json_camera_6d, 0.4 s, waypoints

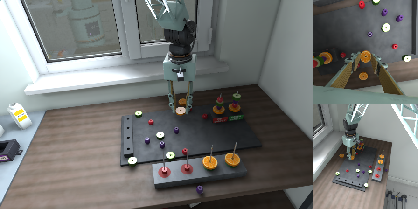R 107 13 919, 8 78 62, -97 -8 22, 44. Base. Camera 659, -7 -79 -61
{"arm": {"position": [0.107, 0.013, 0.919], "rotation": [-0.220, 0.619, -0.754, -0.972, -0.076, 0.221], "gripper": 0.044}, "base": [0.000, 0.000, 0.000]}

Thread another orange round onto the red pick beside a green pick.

{"arm": {"position": [0.102, 0.034, 0.818], "rotation": [-0.109, 0.615, -0.781, -0.992, -0.015, 0.127], "gripper": 0.040}, "base": [0.000, 0.000, 0.000]}
